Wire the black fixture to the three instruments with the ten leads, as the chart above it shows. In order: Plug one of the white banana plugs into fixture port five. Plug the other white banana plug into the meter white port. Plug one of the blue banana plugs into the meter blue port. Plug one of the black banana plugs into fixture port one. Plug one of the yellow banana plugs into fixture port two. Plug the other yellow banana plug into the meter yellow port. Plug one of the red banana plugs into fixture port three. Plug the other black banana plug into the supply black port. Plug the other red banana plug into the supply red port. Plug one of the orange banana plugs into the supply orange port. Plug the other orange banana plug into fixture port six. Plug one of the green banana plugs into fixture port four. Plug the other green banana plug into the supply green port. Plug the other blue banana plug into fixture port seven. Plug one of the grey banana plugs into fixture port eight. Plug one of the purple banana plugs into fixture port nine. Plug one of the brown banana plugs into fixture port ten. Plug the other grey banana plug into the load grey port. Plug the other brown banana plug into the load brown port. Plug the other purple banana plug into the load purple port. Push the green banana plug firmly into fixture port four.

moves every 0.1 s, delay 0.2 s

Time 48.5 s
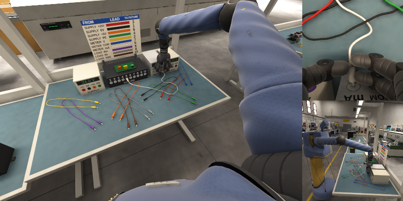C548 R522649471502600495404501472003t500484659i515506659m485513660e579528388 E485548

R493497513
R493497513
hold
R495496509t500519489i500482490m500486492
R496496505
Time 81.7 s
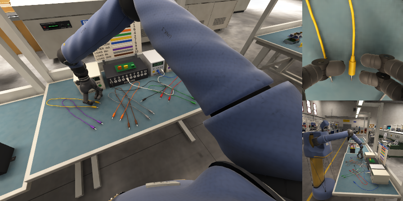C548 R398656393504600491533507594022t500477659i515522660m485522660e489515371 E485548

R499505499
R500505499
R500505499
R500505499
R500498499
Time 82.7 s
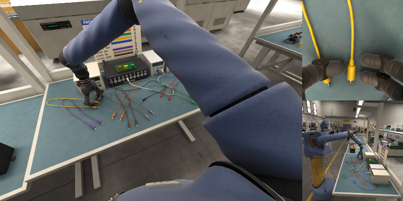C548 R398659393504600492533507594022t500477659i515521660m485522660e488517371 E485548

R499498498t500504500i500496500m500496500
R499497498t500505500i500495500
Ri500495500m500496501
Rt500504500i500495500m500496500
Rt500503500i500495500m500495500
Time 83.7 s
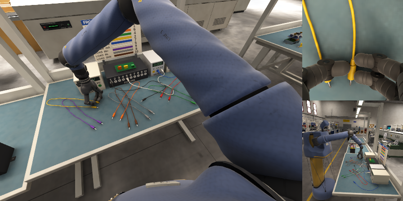C548 R398659393504600492533507594004t500485660i515510661m485513661e488516371 E485548

Rt500512491i500491493m500489493
Rt500518488i500488491m500485492
hold
Rt500519488i500486492m500484492
Rm500484491
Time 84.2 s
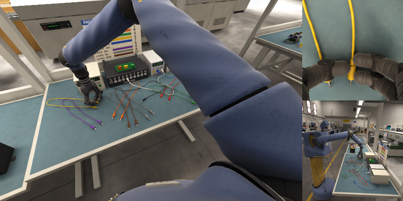C548 R398659393504600492533507594004t500485659i515510660m485513660e488516371 E485548

R501500500i500486491
hold
hold
hold
R500493499
R500484499500502500500
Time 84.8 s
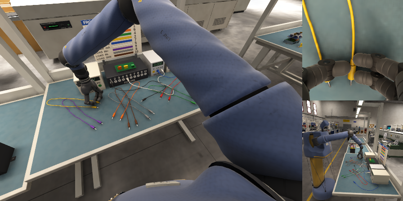C548 R398659393504600491533507594003t500486659i515510661m485513660e488516371 E485548

R500472499501513500500
R501463499502525499500
R503462500502534498500
R504466500502540498500
R507471502502542497500
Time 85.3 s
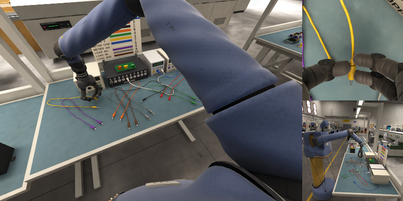C548 R398643393502600493567504574003t500486659i515510661m485513660e494510372 E485548

R510475503502542496500
R514480504501542496500
R517484505501542496500
R519488507501543496500
R520491507500543496500e515499505
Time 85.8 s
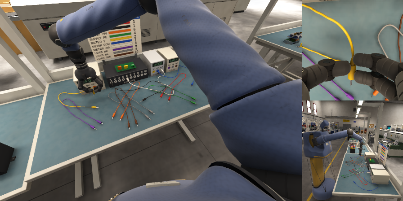C548 R405632396503600494599498512003t500486659i515510661m485513660e504511377 E485548

R520495507499542496500e515500505
R520496507499542496500e516500505
R520498507498543497500e519503507
R521498508498543497500e523507509
R521499507497542497500e525507509
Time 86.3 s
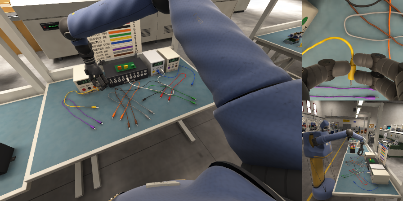C548 R416630400502599489578491438003t500486659i515510661m485513660e515511381 E485548

R521500507497542498500e528508509
R521500508497542498500e534514511
R521501508497542499500e538522513
R520503510496543500500e541526513
R519506511496543500500
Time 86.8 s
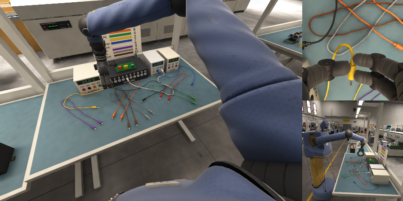C548 R428630405494599484503484401003t500486659i515510661m485513660e533516386 E485548

R517509513497542501500
R514513514497542501500
R510518515497542502500
R505522516498542503500e529535505
R500523516498537503500e518530503
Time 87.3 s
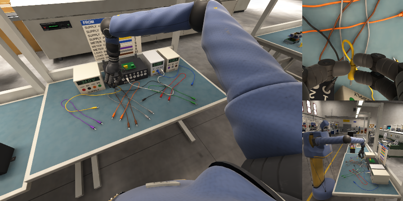C548 R435637413481597487439478424003t500486659i515510661m485513660e553533391 E485548

R496522514499530502500e509527502
R495518510500519501500
R496511507501509501500
R498505503501503501500t500519487i500485491m500482491
hold
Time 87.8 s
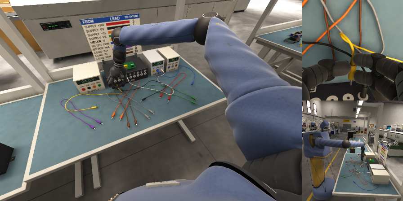C548 R434647420474596495412474460003t500486659i515510661m485513660e558543392 E485548

hold
R499498499
hold
hold
hold
R499498498
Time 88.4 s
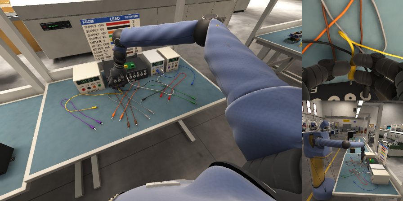C548 R434647420474596496412474460003t500485660i515509661m485513661e558544392 E485548

Rt500520486i500484490m500482490
hold
R499499499
hold
R498498502
R496497507501501500500
R494497511
R493498512
R493499512501500500500
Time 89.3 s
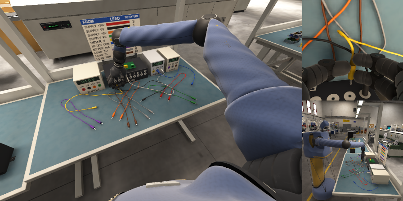C548 R433647423474596496412474461003t500485660i515509661m485512661e556544392 E485548

R494499510
R495499508
R496498507
R496499507
R495499508
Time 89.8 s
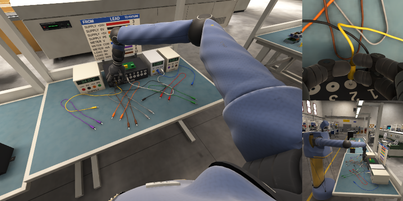C548 R430647429474596497412474460003t500485660i515509661m485512661e552544392 E485548

R495499509
R495499509
R495499508
hold
R497498505
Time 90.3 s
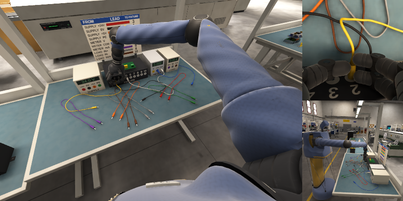C548 R428647432474596497412475460003t500485660i515509661m485512661e549544393 E485548

R499498501
R500498499
hold
hold
R500498498
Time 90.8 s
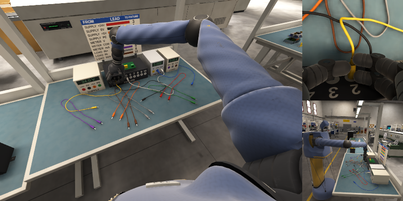C548 R429647432473596497412475460003t500485660i515509661m485512661e550544392 E485548

hold
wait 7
Rt500517488i500487491m500485491
Rt500506494i500498495m500495495
Rt500495498i500509498m500506498
Rt500491500i500512499m500509499
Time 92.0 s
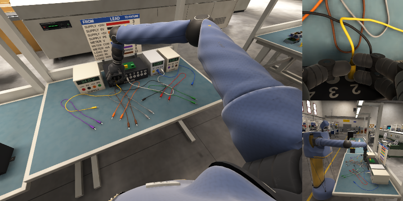C548 R429647431473596497412475460003t500486660i515509661m485513661e551544392 E485548

Rt500490502i500512501m500510500
Rt500494501i500507501m500506501
Rt500499499i500502500m500502500
hold
R501495497m500499500
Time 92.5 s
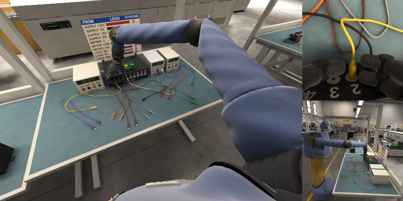C548 R429647431473596497412474460023t500477659i515522660m485522660e551544392 E485548

R504487495
R506478489500492500500
R506473483500480499500
R502476476501468498500
R497484472501461498500e479475497
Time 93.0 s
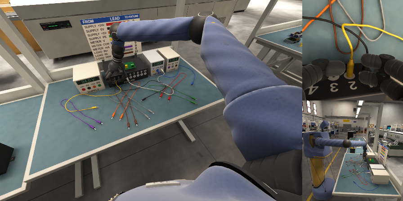C548 R431639427474596494418475449022t500477658i515522660m485521660e553539391 E485548

R491491472501457498500e469476496
R488496474502456498500e461477494
R487499475502456498500
R487498477502457498500
R486497479502457499500
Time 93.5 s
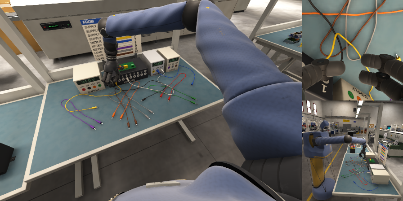C548 R428635413487597482477479405022t500477658i515522660m485521660e539525389 E485548

R485499480503457499500
R484499482503457500500e455478485
R483499482502457500500
R483498483502457501500
R483498483502457502500
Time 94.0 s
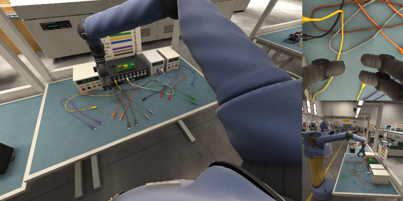C548 R419635402503598483558484420022t500477658i515522660m485521660e517513382 E485548

R484498484502457502500
R484498483502457502500
R484499483501457502500e469480480
R483499483501457502500
R483498483500457503500
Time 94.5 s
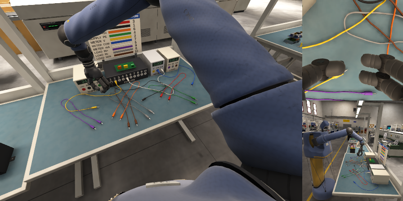C548 R412635395509599490597489479022t500477658i515522660m485521660e501502372 E485548

R484499482500457503500e485495490
R485499481499457503500e487498492
R485499480499457502500e490502495
R485501481499457502500e489502495
R485506479498457502500e490507498
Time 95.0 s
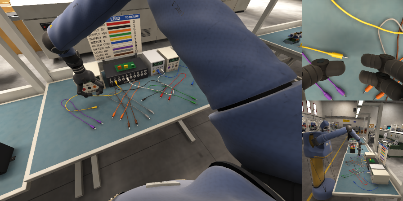C548 R403635385509600499578494562022t500477658i515522660m485521660e492497366 E485548

R488513482497457502500e489508498
R491522486497457502500e487507496
R495527491498461501500e485507494
R497528494498466501500
R499524497498476501500
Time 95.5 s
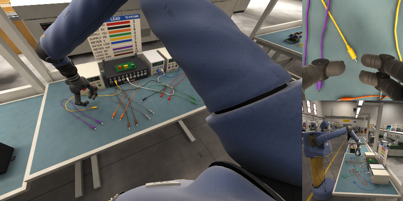C548 R398645378507600501514498599022t500477658i515522660m485521660e485498363 E485548

R500518498499487500500
R501510499500495500500
R500503499
hold
hold
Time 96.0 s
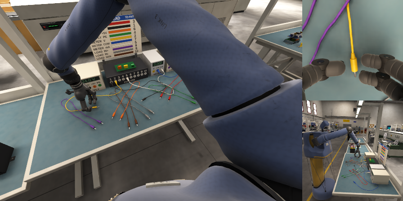C548 R397653378507600500496500600022t500477658i515522660m485521660e482502362 E485548

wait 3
R501499499
hold
hold
R500499500
R499504500500498500500
R498509500500497500500
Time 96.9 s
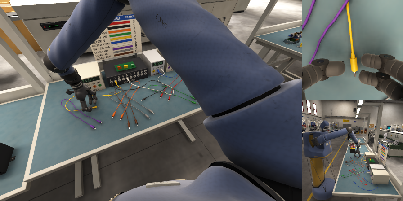C548 R398653378507600500496500600022t500477658i515522660m485521660e482502362 E485548

R498511499
R499510499500499501500
R500506499
hold
hold
